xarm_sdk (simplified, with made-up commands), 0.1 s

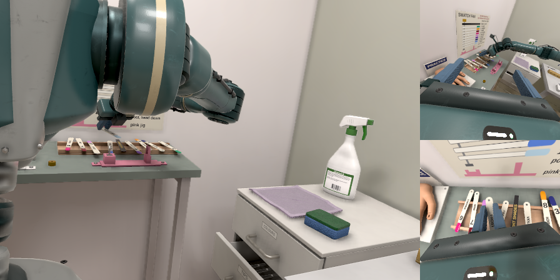R 659 -191 81, 68 30 -67, 40 -91 0, 14. L 416 115 272, 53 -83 -18, -84 -54 4, 110. Camera -452 -138 318, 91 -34 -22, -32 -94 13
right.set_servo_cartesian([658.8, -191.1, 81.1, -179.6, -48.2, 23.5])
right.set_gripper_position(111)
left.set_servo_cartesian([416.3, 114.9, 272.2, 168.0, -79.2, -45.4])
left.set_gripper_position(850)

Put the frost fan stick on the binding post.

right.set_servo_cartesian([642.1, -197.0, 92.1, -179.6, -48.2, 33.0])
right.set_gripper_position(66)
left.set_servo_cartesian([416.2, 114.8, 272.4, 168.2, -79.2, -45.5])
